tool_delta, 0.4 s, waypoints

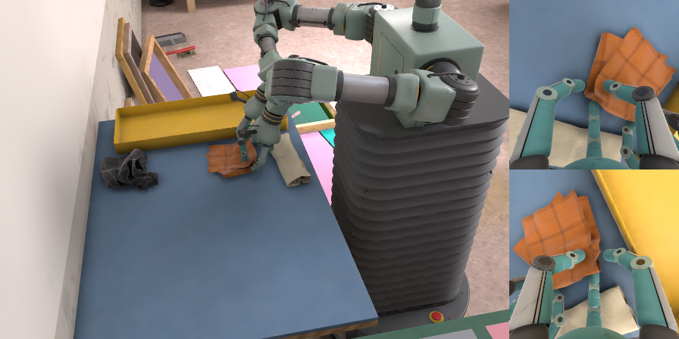R -73 930 1326, -38 92 -7, 69 34 64, 33, tips 0 -24 146, 21 12 146, -21 12 147. L -55 930 1211, -39 92 -6, -87 -35 34, 33, tips 0 24 147, 21 -13 147, -21 -12 146. Base. Camera 961, -3 62 78, 100 5 0

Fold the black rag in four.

R513499460497499501501t500500500i500500500m499501500 L522496460504498500499t500501500i500500500m500500500 B500500500
